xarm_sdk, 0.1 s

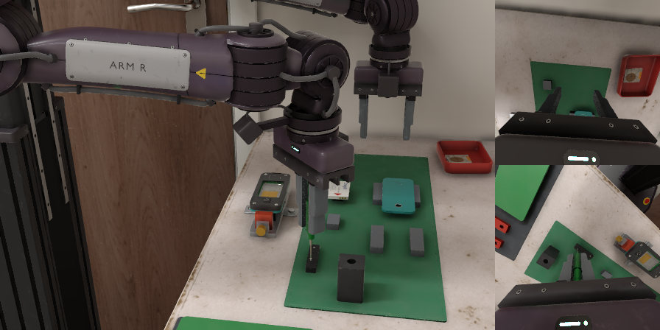R 382 -129 77, 0 0 -100, -66 75 0, 13. L 470 215 66, 0 0 -100, 100 1 0, 62. Base. Camera 465 -847 496, -20 88 -42, 98 21 -4
right.set_servo_cartesian([381.8, -128.5, 77.2, 179.8, -0.1, -138.6])
right.set_gripper_position(100)
left.set_servo_cartesian([469.9, 215.3, 65.6, 180.0, 0.2, 90.5])
left.set_gripper_position(478)
base.move(0.0, 0.0, 0.0)

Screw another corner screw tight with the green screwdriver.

right.set_servo_cartesian([381.5, -127.4, 88.6, 179.8, -0.2, -131.6])
right.set_gripper_position(3)
left.set_servo_cartesian([469.8, 215.5, 65.5, 180.0, 0.2, 90.5])
